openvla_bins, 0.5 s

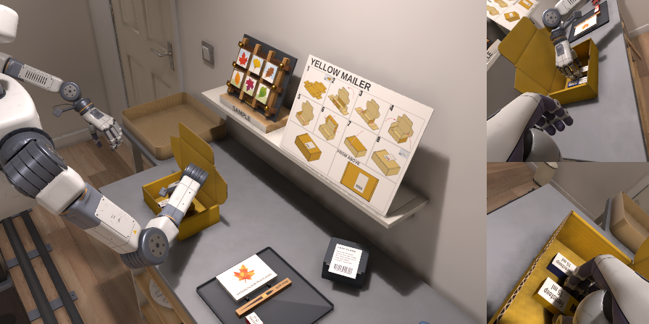R -225 162 1596, 1 82 58, -59 -46 66, 23, tips 15 26 125, 21 65 125, 4 64 126, -13 62 122, -28 60 110. L -498 -60 1661, 9 83 55, -91 -16 39, 50, tips 15 -14 124, 21 -79 126, 4 -79 125, -12 -80 122, -27 -82 109. Base. Camera 1899, -1 -81 -58

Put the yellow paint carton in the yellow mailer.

128 129 129 128 128 128 75 128 114 130 128 136 129 128 134 129 127 133 129 128 131 128 128 128 128 128 128 128 133 128 128 128 128 128 128 128 128 128 128 128 128 128 128 128 128 128 128
